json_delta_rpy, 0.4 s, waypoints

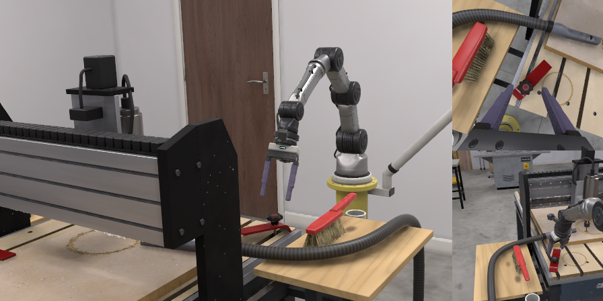R 567 29 986, 44 2 -90, 26 -96 11, 60. Camera 1885 839 1468, -79 -58 -22, -58 81 -5

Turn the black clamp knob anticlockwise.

{"arm": {"position": {"x": 10.3, "y": 0.7, "z": -60.3}, "rotation": {"roll": -1.3, "pitch": 26.1, "yaw": -1.2}}}
